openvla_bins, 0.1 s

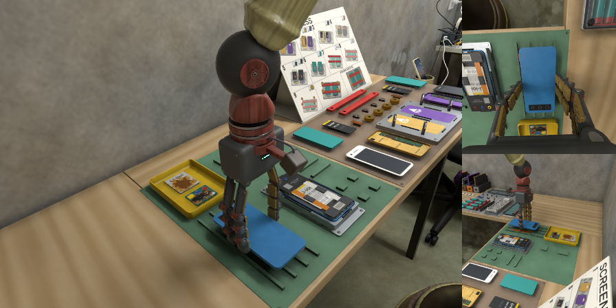R 44 122 542, 8 85 52, -74 40 -54, 75. Camera 437, -9 -85 -52

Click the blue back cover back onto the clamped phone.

141 119 136 128 128 128 126
